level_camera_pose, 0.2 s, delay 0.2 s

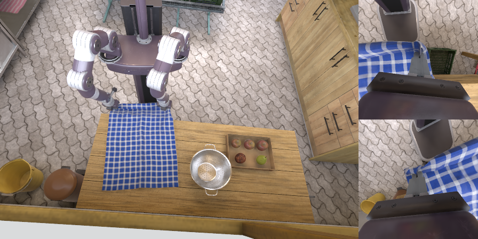R -348 1200 648, 6 97 23, 99 -3 -14, 2. L 5 1194 662, 9 97 24, 98 -4 -19, 2. Camera 1208, 8 90 43, 100 -9 0
R413800412506597523599497486002 L501798415509597524598496481002

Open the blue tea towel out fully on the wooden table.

R413800412506597523599497486044 L501798415509597524598496481044
